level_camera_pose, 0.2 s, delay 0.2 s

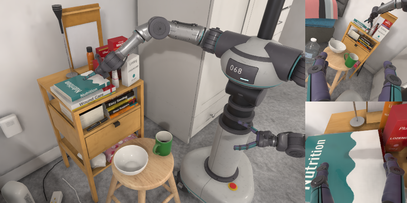R -261 500 893, -64 64 42, 61 10 78, 83, tips 0 -50 96, 8 49 97, -8 48 97. L 311 535 554, -91 14 39, 31 -41 86, 83, tips 0 50 96, 8 -49 97, -8 -49 97. Camera 1270, 1 58 81, 100 -2 0
R435625473436564542561510578083t500500500i500500500m500500500 L578634388409514539531459586083t500500500i500500500m500500500

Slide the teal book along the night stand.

R435629476437564544565512575083
